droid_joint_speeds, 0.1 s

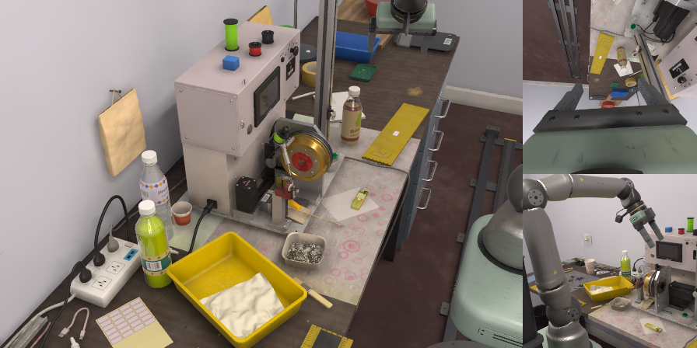R joints 4 -14 -1 111 -30 72 -107, 382 -139 410, 17 -49 -85, 95 32 0, 102. Torso joints 428. Camera 156 1010 923, 35 -72 -60, -90 -43 -2

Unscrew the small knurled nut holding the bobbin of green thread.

[0.01, 0.12, 0.17, 0.01, -0.02, -0.08, 0.64, 0.43, 0.000]
